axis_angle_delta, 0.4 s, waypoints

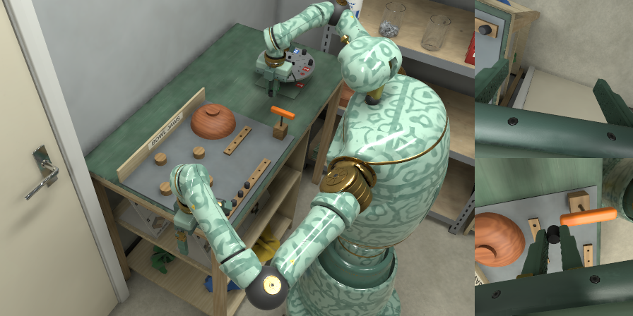R 438 -185 187, 0 1 -100, -100 7 0, 16. L 422 420 168, -1 0 -100, -1 100 0, 110. Base. Camera 74 994 1178, 26 -63 -74, -92 -40 2

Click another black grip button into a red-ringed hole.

right position: 2.6 -14.8 0.7; rotation: -1.00 0.05 -0.06 0.3; gripper: 0.0
left position: 0.0 0.0 0.0; rotation: 0.97 -0.16 0.18 0.1
base: 0.0 0.0 0.0
